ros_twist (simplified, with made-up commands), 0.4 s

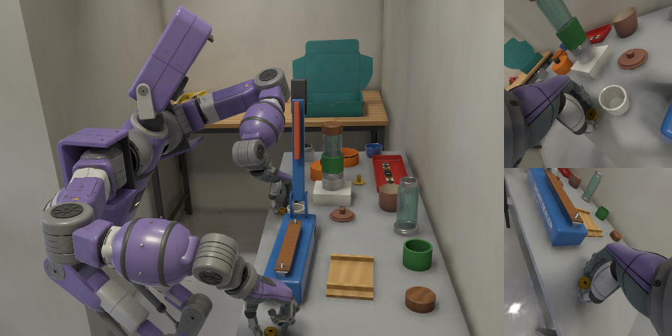R 556 -393 25, 0 0 -100, 69 72 0, 37, tips 15 22 124, 24 74 125, 7 74 125, -10 40 66. L 432 127 24, 0 0 -100, -40 -92 0, 35, tips 15 -23 124, 24 -73 125, 6 -73 125, -10 -41 65. Base. Camera 828 -1176 682, -32 87 -37, 95 32 -6

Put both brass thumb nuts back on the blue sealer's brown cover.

right_twist: {linear: {x: 0.001, y: -0.001, z: -0.014}, angular: {x: 0.00, y: 0.00, z: 0.00}}
right_gripper: {position: 0.032}
right_thumb: {thumb_x: -0.001, thumb_y: 0.003, thumb_z: -0.001}
right_index: {index_x: -0.001, index_y: -0.002, index_z: 0.000}
right_middle: {middle_x: 0.000, middle_y: -0.005, middle_z: 0.001}
right_ring: {ring_x: 0.000, ring_y: 0.000, ring_z: 0.000}
left_twist: {linear: {x: 0.000, y: 0.000, z: -0.014}, angular: {x: 0.00, y: 0.00, z: 0.00}}
left_gripper: {position: 0.036}
left_thumb: {thumb_x: 0.001, thumb_y: 0.001, thumb_z: -0.001}
left_index: {index_x: 0.000, index_y: 0.002, index_z: 0.000}
left_middle: {middle_x: 0.000, middle_y: 0.000, middle_z: 0.000}
left_ring: {ring_x: 0.000, ring_y: 0.000, ring_z: 0.000}
cmd_vel: {linear: {x: 0.000, y: 0.000}, angular: {z: 0.000}}
